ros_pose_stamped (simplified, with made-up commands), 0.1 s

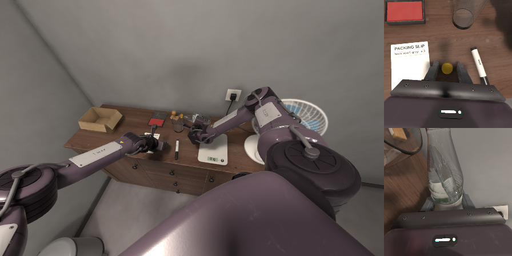R 584 -437 83, 70 -66 -28, -1 -40 92, 55. L 579 -156 32, 33 -47 -82, -82 -58 0, 46. Camera 121 -49 696, 52 -38 -77, -58 -81 0
right_pose: {position: {x: 0.5842, y: -0.4374, z: 0.0825}, orientation: {x: 0.773, y: 0.202, z: 0.318, w: 0.510}}
right_gripper: {position: 0.0551}
left_pose: {position: {x: 0.5786, y: -0.1562, z: 0.0318}, orientation: {x: 0.847, y: -0.439, z: 0.267, w: 0.139}}
left_gripper: {position: 0.0461}

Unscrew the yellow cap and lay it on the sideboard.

right_pose: {position: {x: 0.5840, y: -0.4371, z: 0.0835}, orientation: {x: 0.772, y: 0.202, z: 0.319, w: 0.511}}
right_gripper: {position: 0.0515}
left_pose: {position: {x: 0.5720, y: -0.1491, z: 0.0608}, orientation: {x: 0.847, y: -0.438, z: 0.268, w: 0.138}}
